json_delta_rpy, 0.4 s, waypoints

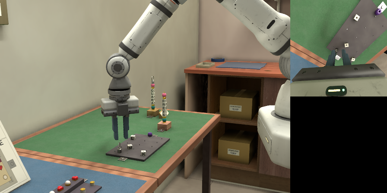R 610 79 63, 0 -3 -100, -90 -44 1, 20. Base. Camera 358 1130 430, 16 -96 -22, -99 -16 -2

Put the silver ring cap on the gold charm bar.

{"arm": {"position": {"x": 4.3, "y": 9.6, "z": -3.8}, "rotation": {"roll": 1.6, "pitch": -0.1, "yaw": 1.5}}, "base": {"forward": -0.1, "left": 0.0, "turn_left": 0.0}}
